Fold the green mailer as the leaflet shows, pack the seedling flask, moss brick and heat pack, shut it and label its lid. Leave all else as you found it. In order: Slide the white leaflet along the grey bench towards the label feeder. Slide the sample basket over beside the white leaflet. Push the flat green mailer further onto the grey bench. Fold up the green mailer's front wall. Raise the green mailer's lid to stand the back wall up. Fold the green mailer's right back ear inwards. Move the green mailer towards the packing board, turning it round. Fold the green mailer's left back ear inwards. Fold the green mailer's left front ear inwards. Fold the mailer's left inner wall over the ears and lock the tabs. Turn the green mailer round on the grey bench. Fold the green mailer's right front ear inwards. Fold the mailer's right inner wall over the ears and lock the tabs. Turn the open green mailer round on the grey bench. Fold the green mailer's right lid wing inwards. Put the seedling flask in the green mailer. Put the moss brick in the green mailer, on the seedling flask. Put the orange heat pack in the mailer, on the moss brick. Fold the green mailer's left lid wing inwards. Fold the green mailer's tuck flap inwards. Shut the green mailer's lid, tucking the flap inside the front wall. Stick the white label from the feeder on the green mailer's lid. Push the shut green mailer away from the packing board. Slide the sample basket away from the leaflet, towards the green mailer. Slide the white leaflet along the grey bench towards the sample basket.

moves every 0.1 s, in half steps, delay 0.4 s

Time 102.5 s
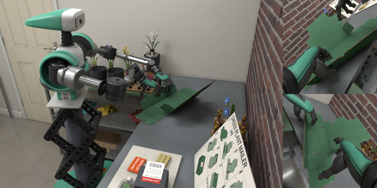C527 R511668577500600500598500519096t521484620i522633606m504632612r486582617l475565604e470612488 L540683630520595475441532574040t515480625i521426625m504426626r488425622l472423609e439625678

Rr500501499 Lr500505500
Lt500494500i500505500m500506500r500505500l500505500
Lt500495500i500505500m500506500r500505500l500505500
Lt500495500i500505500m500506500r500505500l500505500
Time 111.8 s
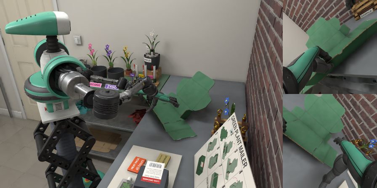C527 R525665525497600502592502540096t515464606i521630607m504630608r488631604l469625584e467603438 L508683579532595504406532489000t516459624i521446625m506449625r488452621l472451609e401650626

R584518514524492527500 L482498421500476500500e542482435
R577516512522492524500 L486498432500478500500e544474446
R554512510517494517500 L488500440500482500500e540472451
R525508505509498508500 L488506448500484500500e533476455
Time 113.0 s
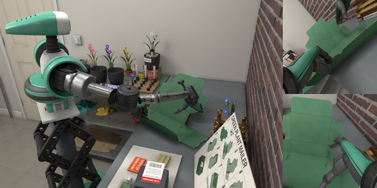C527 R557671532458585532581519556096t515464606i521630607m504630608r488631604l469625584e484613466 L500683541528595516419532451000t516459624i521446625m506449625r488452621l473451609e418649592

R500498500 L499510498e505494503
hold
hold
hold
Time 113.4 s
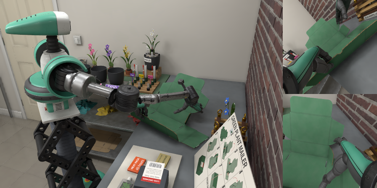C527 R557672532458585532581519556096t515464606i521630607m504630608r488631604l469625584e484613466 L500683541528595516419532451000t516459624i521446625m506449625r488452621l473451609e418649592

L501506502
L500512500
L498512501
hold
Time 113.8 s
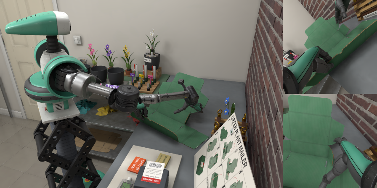C527 R557671532458585532581519555096t515464606i521630607m504630608r488631604l469625584e484613466 L500684541528595516419532451000t516459624i521446625m506449625r488452621l473451609e418648592

hold
hold
R488516489500498500500
R476528481500496500500
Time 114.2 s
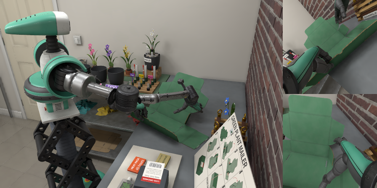C527 R557671532458585532581519556096t515464606i521630607m504630608r488631604l469625584e484613466 L500685540529594516419533452000t516459624i521446625m506449625r488452621l473451609e418648592

R472528482500496500500
R475518495
R476512502
R480510504
R485512497
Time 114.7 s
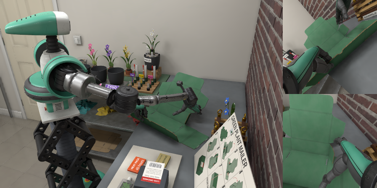C527 R554674530458585531580519556096t515464606i521630607m504630608r488631604l469625584e482613464 L500685540529594516419533452000t516459624i521446625m506449625r488453621l473451609e418648592

R489514493
R495512494
hold
Ri499499500m500500501
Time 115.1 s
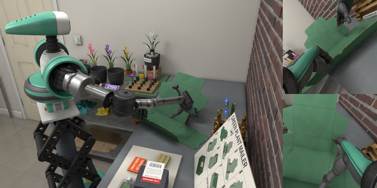C527 R549677529457585531580519557096t515464606i521630607m504630608r488631604l469625584e480614459 L500685540529594516419533452000t516459624i521446625m506449625r488453621l473451609e418648592

hold
hold
Ri499500499m501499501
hold
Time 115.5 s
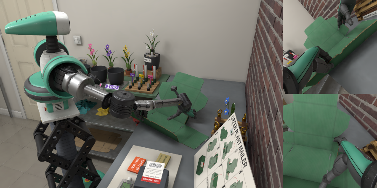C527 R548679528458585531580519557096t515464606i522630607m504631607r488631604l469625584e479614457 L500685540529594516419533452000t516459624i521446625m506449625r488453621l473451609e418648592

Rm501498501
hold
R503500503i498501500
hold
Rm501498501
hold
R502504499i499501499
R502508499m502498501
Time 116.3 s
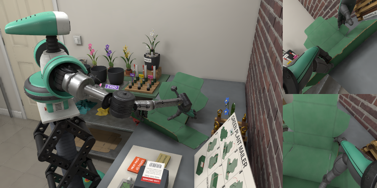C527 R548679528457585531580519557096t515464606i521629607m504631608r488631604l469625584e479614458 L500685540529594516419533452000t516459624i521446625m506449625r488453621l473451609e418648592

R500510500
Ri498501499
Ri498501499
hold
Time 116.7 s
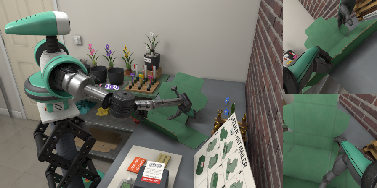C527 R548679528458585531580519557096t515464606i521629607m504631608r488631604l469625584e479615458 L500685540529594516419533452000t516459624i521446625m506449625r488453621l473451609e418648592

Rm502497502
hold
R501504502
R501506502i497501500
hold
Rm501496503
hold
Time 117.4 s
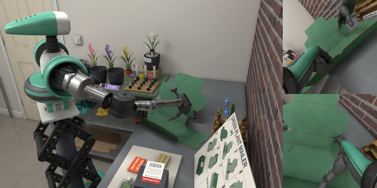C527 R548680528458585531580518557096t515464606i522630607m504631608r488631604l469625584e479615458 L500685540529594516419533452000t516459624i521446625m506449625r488453621l473451609e418648592

Ri496499500
Rm502495502
hold
R500506500
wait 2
Ri496500499
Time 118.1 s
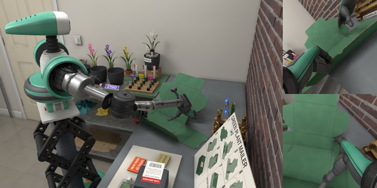C527 R548680528458585531580518557096t515464606i522630607m504631608r488631604l469625584e479615458 L500685540529594516419533452000t516459624i521446625m506449625r488453621l473451609e418648592

hold
hold
R491502489
R481502480500500500500i496501499
R474504475
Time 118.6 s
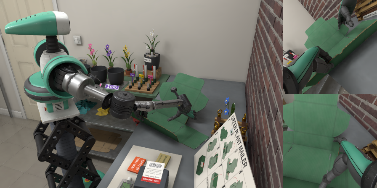C527 R548681528458585531580518557096t515464606i522629607m504630608r488631604l469625584e479615458 L500685540529594516419533452000t516459624i521446625m506449625r488453621l473451609e418648592

R474506475m502495503
R485506484 Lt501461477r501505497
Rm503493504
Rm503492504
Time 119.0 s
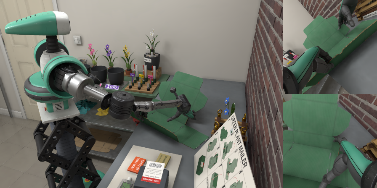C527 R546680527459585532580517557096t515464606i521629607m504631607r488631604l469625584e478615455 L500685540529594516419533452000t516459624i521446625m506449625r488453621l473451609e418648592

R499504498i496503498
R499504498m503491505
hold
R500506500i496503497m503490505
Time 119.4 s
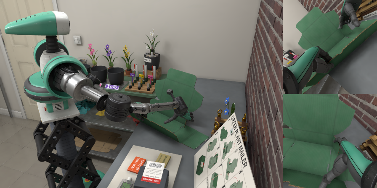C527 R543681523459586532580517557096t515464606i521628608m504633607r488631604l469625584e475614451 L500685540529594516419533452000t516459624i521446625m506449625r488453621l473451609e418648592

R500508500
Ri496504497m503489505
Ri496504497
Rm503488505
Ri496504496
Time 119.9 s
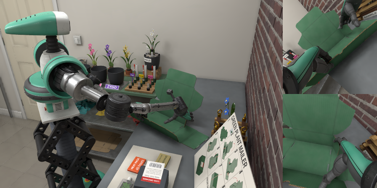C527 R543681523459586532580517557096t515464606i521628608m504633607r488631604l469625584e475614451 L500685540529594516419533452000t516459624i521446625m506449625r488453621l473451609e418648592

Ri496505496 Lt500469484i498518491m499510495r500503498
Rm503488505 Lt499489496i499506498m499503499r500501500
R500508500 Lt500501500i499500500m500499500r500499500
Ri496505495m503487506 Li499499500l500498500
Rm503487506 L503504503t500501500i500498500m501498500r500498500l500497500
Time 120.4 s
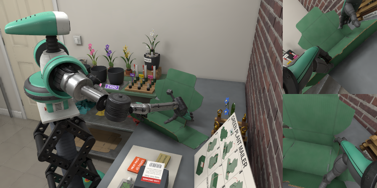C527 R543681523460586532580516557096t515464606i521628608m504632607r488631604l469625584e475614451 L500685540529594516419533452000t516459624i521446625m506449625r488453621l473451609e418648592

R499508498m503487506 L500472500t499501499i500497500m501497500r500497500l500497500e511488507
Ri495506495m503486506 L494442499501502502500t499505499i500494500m501494500r500492500l500493500e524470519
L480436514499512506500t499511499i500489500m500489500r500486501l499485501e523466551
L464452532499522511500t499515500i500485500m499485500r500482501l499481501e511468584
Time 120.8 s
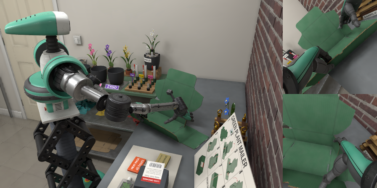C527 R543681524460586532580516558096t515464606i522629608m504632607r488631604l469625584e475614451 L500685540528595516419533452000t516461625i521445625m505448625r488452621l473451609e418648592

Rm504486506 L454474551500530516500t500513500m498486500e493480602
Rm504487506 L448486560500534518500i500494500r499490500l500490500e475488606
Re505494506 L448494563501536520500t500503500l501495500e461492604
Rm502498502 L446494560500538518500
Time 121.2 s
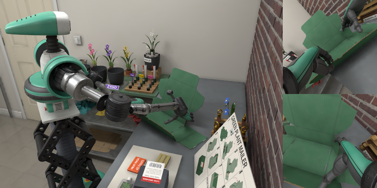C527 R543681523460586532580516557096t515464606i522630607m504631607r488631604l469625584e475614451 L498677541527595515417532454012t516467624i521438625m506441625r488444621l472442609e421644596

Ri498501499m502502500 L446496560500538518500e441494589
Ri498500500m501505499 L446496560500538518500
Ri499499501m501506497 L447494561500538518500
Ri499497502m501507497 L448494560500536518500
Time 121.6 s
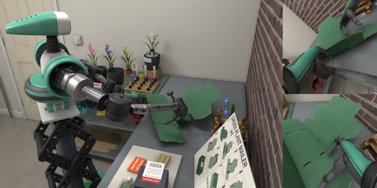C527 R543682523458585531580518557096t515464606i519633604m505619613r488631604l469625584e475614451 L488673552519598510406521474036t515479624i521427625m505428625r487428622l472426609e417641617

Ri499496503m501508496 L448496560500536518500
Ri499495503m501508496 L448496560500536518500
Ri499495503m501507496 L448496560500536518500
Ri500496503 L448494560500536518500
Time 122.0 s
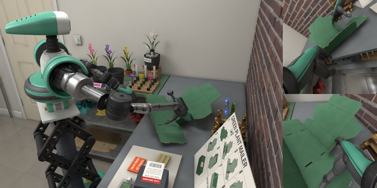C527 R543682523458585531580518557096t515464606i519635603m505622613r488631604l469625584e476613451 L477672564509599506400509500037t515479624i521427625m505427625r487427622l472425610e405639635

Ri500497503m501504498 L448496560500536518500
L452496555500534518500
Ri500498502 L469496535500522513500
L489498514499510506500
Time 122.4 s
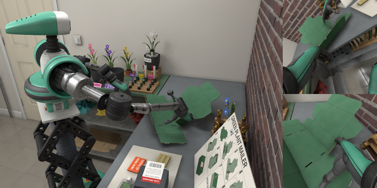C527 R543682523458585532580518557096t515464606i520631605m505629609r488631604l469625584e476613451 L466671576498600505403497525037t515479624i521427625m505427625r487427622l473425610e392632648

hold
Rm500500499
Ri499500500m500499500
Ri500501499
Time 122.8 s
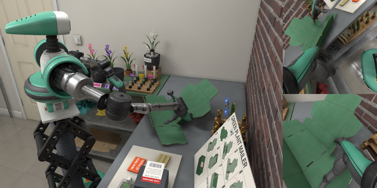C527 R543682523458585531580518557096t515464606i521629608m505632607r488631604l469625584e476613451 L456670586488599506412487546037t515479624i521427625m505427625r487427622l472425610e382625655

Rm500499501
R497498500i500501499
Ri500501499 L500502500
hold
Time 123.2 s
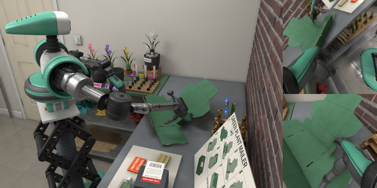C527 R543682523458585532580518557096t515464606i521628608m505632607r488631604l469625584e476613451 L456670586488599506413486547037t515479624i521427625m505427625r487427622l472425610e382625655

hold
Rm500499500
hold
Li500484500m500486500r500510501l499513500
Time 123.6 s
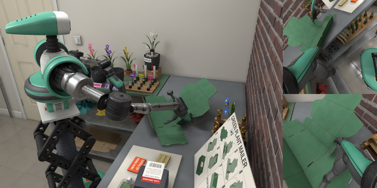C527 R542682523458585531580518557096t515464606i521629607m504631608r488631604l469625584e475613451 L456671586488599506413486547037t515479624i521427625m505427625r487427622l472425610e382625655

Li499486501m500482503r500517495l500516498
Li500481500m500481502r501517494l502516498
Li501481498m500481500r502516493l505514496
Li502482496m500481498r502515491l505513495
Li502482495m500481497r502514491l505513494
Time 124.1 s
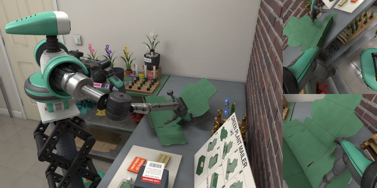C527 R542682523458585531580518557096t515464606i521629607m504630608r488631604l469625584e475613451 L456671586488599506413486547045t515479624i522419626m504420626r487433622l471433610e382625655

Ri500501499 Li502482493m500481495r502513490l505512493
Li502483492m500481493r502512489l505511492
Li502488493m500482492r502511488l505510491
Li501489492m500482490r501510488l504507492
